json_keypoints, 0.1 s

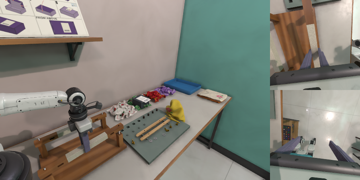R 416 -145 415, 0 0 -100, 0 -100 0, 128. L 238 535 141, -1 0 -100, -1 -100 0, 25. Base. Head 49 24. Camera 131 69 617, 60 69 -41, 75 -66 0
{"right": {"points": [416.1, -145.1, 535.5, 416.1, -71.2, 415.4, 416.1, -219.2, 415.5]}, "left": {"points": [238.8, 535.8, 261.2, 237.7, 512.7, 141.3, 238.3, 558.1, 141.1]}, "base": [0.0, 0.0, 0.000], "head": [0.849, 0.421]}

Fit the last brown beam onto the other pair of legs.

{"right": {"points": [416.0, -145.2, 535.6, 416.0, -71.3, 415.5, 416.0, -219.3, 415.6]}, "left": {"points": [238.8, 535.1, 257.2, 238.5, 524.0, 137.2, 238.8, 545.5, 137.2]}}
